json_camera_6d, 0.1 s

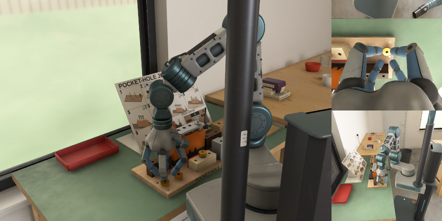R -3 193 1006, 4 92 38, -100 1 8, 34, tips 0 -28 156, 26 0 155, 0 26 155, -25 0 156. Base. Camera 609, -4 -93 -37
{"arm": {"position": [-0.003, 0.193, 1.006], "rotation": [-0.069, 0.380, -0.923, -0.997, 0.012, 0.079], "gripper": 0.034, "thumb": [0.000, -0.028, 0.156], "index": [0.026, 0.000, 0.155], "middle": [0.000, 0.026, 0.155], "ring": [-0.025, 0.000, 0.156]}, "base": [0.000, 0.000, 0.000]}

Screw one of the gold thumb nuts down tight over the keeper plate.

{"arm": {"position": [-0.003, 0.193, 1.007], "rotation": [-0.069, 0.378, -0.923, -0.997, 0.009, 0.078], "gripper": 0.042, "thumb": [0.000, -0.031, 0.157], "index": [0.031, 0.000, 0.157], "middle": [0.000, 0.031, 0.157], "ring": [-0.030, 0.000, 0.157]}, "base": [0.000, 0.000, 0.000]}
